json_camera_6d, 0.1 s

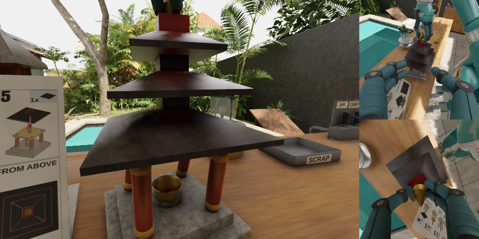R -12 -154 221, 1 98 19, -19 19 -96, 21, tips 0 -20 145, 12 17 146, -12 18 146. L -215 -206 70, 68 42 60, 60 16 -79, 50, tips 0 34 145, 12 -33 147, -12 -33 147. Base. Head -42 11. Camera 1091, 0 -98 -19
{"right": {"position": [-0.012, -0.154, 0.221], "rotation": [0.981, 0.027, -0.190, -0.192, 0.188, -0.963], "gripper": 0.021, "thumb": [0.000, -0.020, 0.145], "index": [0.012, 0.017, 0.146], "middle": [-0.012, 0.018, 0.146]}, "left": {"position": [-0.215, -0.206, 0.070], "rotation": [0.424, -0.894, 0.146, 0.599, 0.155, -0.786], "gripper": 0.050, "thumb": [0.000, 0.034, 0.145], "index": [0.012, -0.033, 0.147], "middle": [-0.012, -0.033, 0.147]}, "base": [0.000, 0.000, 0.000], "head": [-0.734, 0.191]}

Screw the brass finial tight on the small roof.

{"right": {"position": [-0.012, -0.154, 0.220], "rotation": [0.985, 0.022, -0.174, -0.175, 0.180, -0.968], "gripper": 0.006, "thumb": [0.000, 0.001, 0.135], "index": [0.012, 0.003, 0.141], "middle": [-0.012, 0.003, 0.140]}, "left": {"position": [-0.215, -0.206, 0.070], "rotation": [0.424, -0.894, 0.146, 0.599, 0.155, -0.786], "gripper": 0.050, "thumb": [0.000, 0.034, 0.145], "index": [0.012, -0.033, 0.147], "middle": [-0.012, -0.033, 0.147]}, "base": [0.000, 0.000, 0.000], "head": [-0.732, 0.190]}
